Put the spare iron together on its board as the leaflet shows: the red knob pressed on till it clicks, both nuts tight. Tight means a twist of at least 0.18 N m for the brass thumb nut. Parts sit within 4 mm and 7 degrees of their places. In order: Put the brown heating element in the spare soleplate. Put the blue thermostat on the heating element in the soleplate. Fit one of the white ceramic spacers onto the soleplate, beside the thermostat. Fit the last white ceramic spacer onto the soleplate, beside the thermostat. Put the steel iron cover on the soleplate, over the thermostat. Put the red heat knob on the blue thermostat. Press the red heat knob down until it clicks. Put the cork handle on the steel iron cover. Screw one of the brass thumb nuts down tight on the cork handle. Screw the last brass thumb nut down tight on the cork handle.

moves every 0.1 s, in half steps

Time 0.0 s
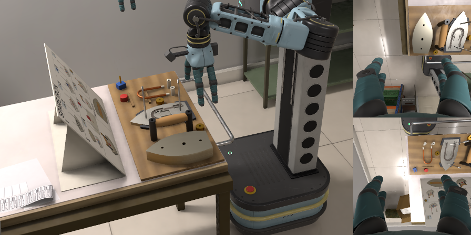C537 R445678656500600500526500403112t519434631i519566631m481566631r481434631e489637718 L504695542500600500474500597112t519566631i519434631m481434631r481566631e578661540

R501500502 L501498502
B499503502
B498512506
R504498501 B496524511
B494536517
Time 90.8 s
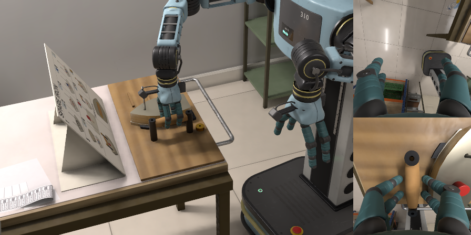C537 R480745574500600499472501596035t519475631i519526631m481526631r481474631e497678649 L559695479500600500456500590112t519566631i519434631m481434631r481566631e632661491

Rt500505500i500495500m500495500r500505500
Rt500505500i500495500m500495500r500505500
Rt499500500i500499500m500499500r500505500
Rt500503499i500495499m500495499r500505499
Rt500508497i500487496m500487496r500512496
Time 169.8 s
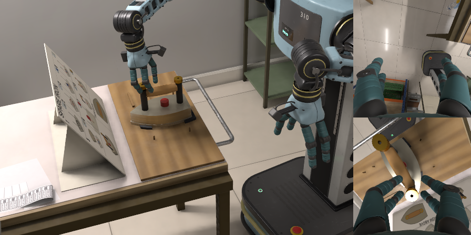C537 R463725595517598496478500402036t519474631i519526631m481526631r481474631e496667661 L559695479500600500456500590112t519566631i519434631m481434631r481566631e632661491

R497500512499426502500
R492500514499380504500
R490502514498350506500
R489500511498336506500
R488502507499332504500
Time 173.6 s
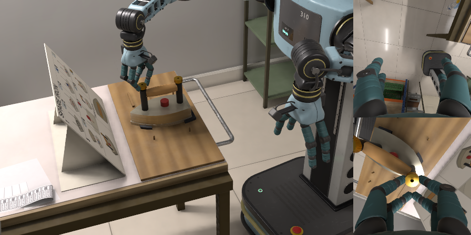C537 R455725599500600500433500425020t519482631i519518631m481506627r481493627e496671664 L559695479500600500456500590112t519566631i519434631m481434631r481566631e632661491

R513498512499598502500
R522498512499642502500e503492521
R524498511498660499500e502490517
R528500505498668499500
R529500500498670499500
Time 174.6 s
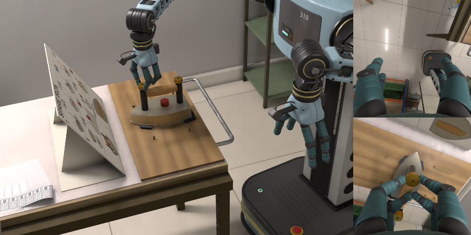C537 R462726598500600500451499587020t519483630i519519631m481506627r481493627e496669667 L559695479500600500456500590112t519566631i519434631m481434631r481566631e632661491

R506498477498672499500e499490473
R500498475500672500500
R496498476500672500500
R491498479500672500500
R486498482500672500500
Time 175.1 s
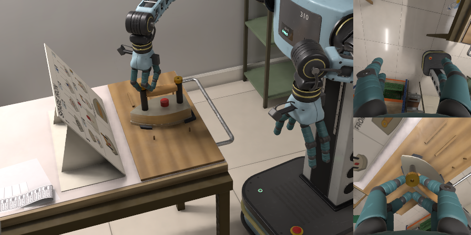C537 R462726594500600500547500588020t519483630i519519631m481506627r481493627e496668662 L559695479500600500456500590112t519566631i519434631m481434631r481566631e632661491

R481498487500672500500
R479498492499672502500
R478498496499672502500
R477498502499670502500e503490482
R477498508500672500500
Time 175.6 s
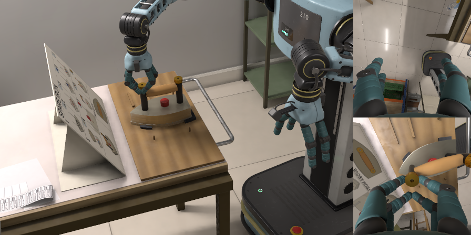C537 R458726591500600500599500486020t519482630i519518631m481506627r481493627e496667658 L559695479500600500456500590112t519566631i519434631m481434631r481566631e632661491

R478498513500672500500
R483498518500672500500
R486498523500672500500
R491498527500672500500
R497498526500664500500
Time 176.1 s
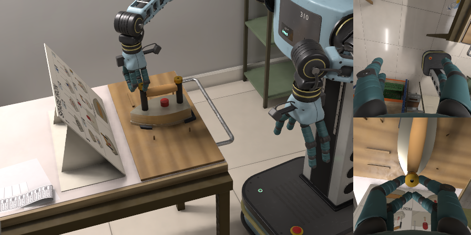C537 R454726594500600500532500405020t519482630i519518631m481506627r481493627e496666658 L559695479500600500456500590112t519566631i519434631m481434631r481566631e632661491

R501498521499622502500
R501498513499574502500
hold
hold
hold
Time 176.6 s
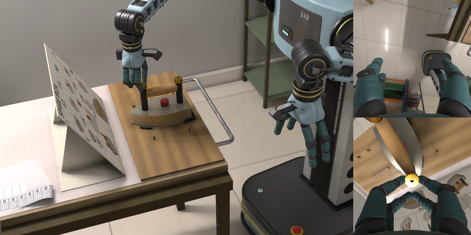C537 R454726597499600500479500402020t519482630i519518631m481506627r481493627e497665661 L559695479500600500456500590112t519566631i519434631m481434631r481566631e632661491

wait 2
Rt500508498i500487496m500497499r500503499
Rt500503500i500496499m500499500r500501500
Rt500499500i500501500m500501500r500499500
Rt500497500i500503500m500503500r500497500
Rt500495499i500505500m500505500r500495500
Rt500494500i500506500m500512502r500488502
Rt500497500i500503500m500513503r500487503
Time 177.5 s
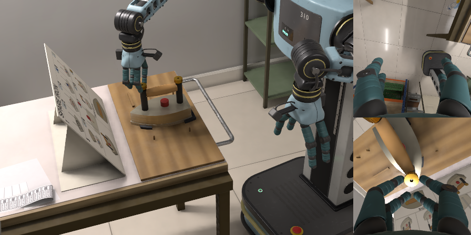C537 R454726597500600500478500402031t519476631i519523631m481512628r481488628e497665661 L559695479500600500456500590112t519566631i519434631m481434631r481566631e632661491

Rm500511503r500489503
R501500502500492500500m500507502r500493502
R501498496500454500500m500504501r500496501
R501498488500410500500
R505498483500372500500
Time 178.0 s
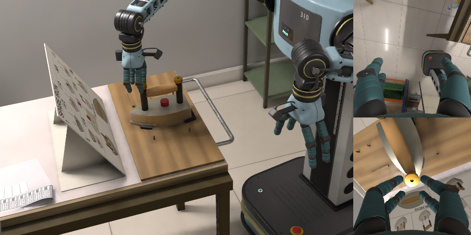C537 R454726596500600500488500401033t519475631i519524631m481523631r481477631e497665660 L559695479500600500456500590112t519566631i519434631m481434631r481566631e632661491

R508498479500352500500
R513498481500344500500m500501500r500499500
R517500482500342500500
R520500487500342500500
R523500490500342500500e501502498
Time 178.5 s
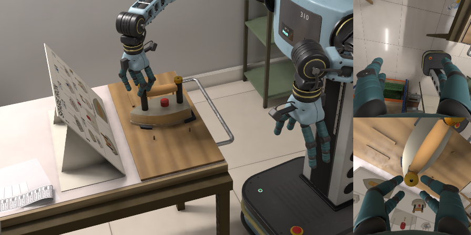C537 R456726592500600500580500441033t519475631i519524631m481524631r481476631e496667658 L559695479500600500456500590112t519566631i519434631m481434631r481566631e632661491

R524498494500340500500e499502502
R525498500500340500500e500500508
R526498505500340500500e499502512
R524500511500342500500e499504518
R523500514500342500500e499504520
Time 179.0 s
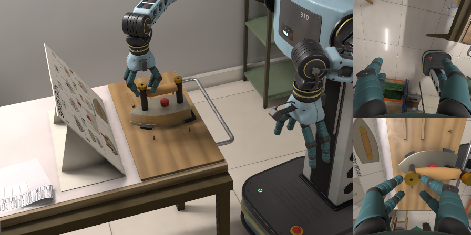C537 R460726591500600500596500529033t519475631i519524631m481524631r481476631e496667659 L559695479500600500456500590112t519566631i519434631m481434631r481566631e632661491

R520500520500342500500
R517498523500340500500
R512498526500340500500
R505500526500340500500
R501500527500340500500
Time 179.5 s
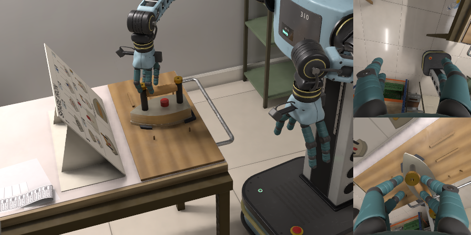C537 R463726595500600500514500599033t519475631i519524631m481524631r481476631e496668665 L559695479500600500456500590112t519566631i519434631m481434631r481566631e632661491

R497500526500340500500
R491498525500342500500
R487498524500342500500e500500508
R482498520500342500500
R479500515500340500500
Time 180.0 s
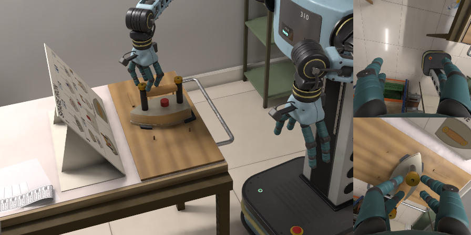C537 R462726599500600500422500563033t519475631i519524631m481524631r481476631e496669668 L559695479500600500456500590112t519566631i519434631m481434631r481566631e632661491

R478500511500340500500
R478500504500340500500
R477500500500340500500
R476498496500340500500
R479498492500348500500t500505500i500494500m500495500r500505500
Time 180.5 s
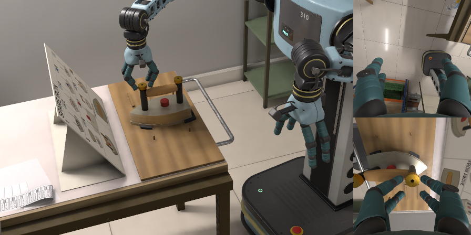C537 R457726600500600500406500465033t519475631i519524631m481524631r481476631e496671666 L559695479500600500456500590112t519566631i519434631m481434631r481566631e632661491

R488498493499386502500t500502500i500498500m500499500r500502500
Rt500504499i500493498m500493498r500507498
Rt500504500i500495500m500496500r500504500
R499500502500488500500i500500501
Rt500498500i500501500m500498501r500502501
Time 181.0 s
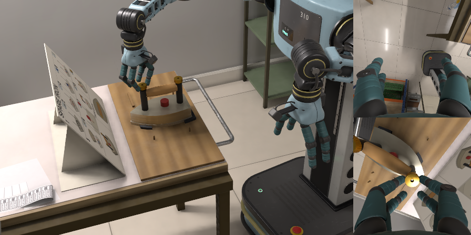C537 R455726599500600500434500425024t519480631i519520631m481519630r481481630e496671664 L559695479500600500456500590112t519566631i519434631m481434631r481566631e632661491

R501500502t500498500m500497501r500503501
Rm500496500r500504500
Rt500503500i500495499m500497499r500503499
Rt500508498i500488497m500492497r500508497
Rt500511496i500482494m500487494r500513494
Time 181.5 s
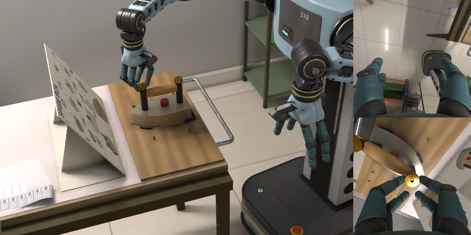C537 R455726599500600500435500424022t519481630i519520631m481512629r481488629e496671664 L559695479500600500456500590112t519566631i519434631m481434631r481566631e632661491

Rt500508497i500485495m500491496r500510496
R501498502500508500500t500509497i500485495m500494497r500507497
R506498508500546500500m500497499
R513498512500592500500t500505499i500490497m500501501r500499501e502492515
R519498513500630500500t500504500i500492498m500503502r500496502
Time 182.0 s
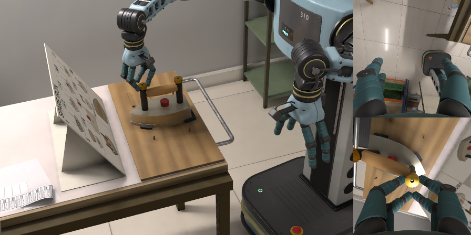C537 R456726599500600500423500436022t519481630i519519631m481507627r481493627e496671665 L559695479500600500456500590112t519566631i519434631m481434631r481566631e632661491

R524498513500648500500i500491497m500502501r500498501
R525498509500656500500t500506499i500489497m500499500r500501500
R526500503500658500500t500507498i500487496m500497499r500503499
R525500499500660500500t500507497i500485495m500496498r500504498
R524500494500660500500t500508497i500483494m500495498r500505498
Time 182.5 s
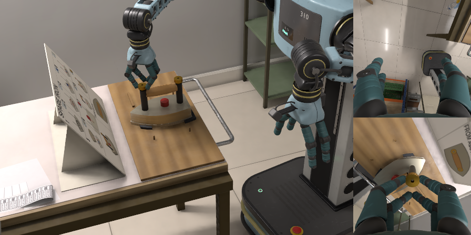C537 R460726600500600500408500539021t519482631i519520631m481507628r481493628e496670668 L559695479500600500456500590112t519566631i519434631m481434631r481566631e632661491

R523500490500660500500t500509497i500481493m500494497r500506497e502490494
R521498485500660500500
R517498482498660499500
R512498478498660499500i500482494
R506500477498660499500
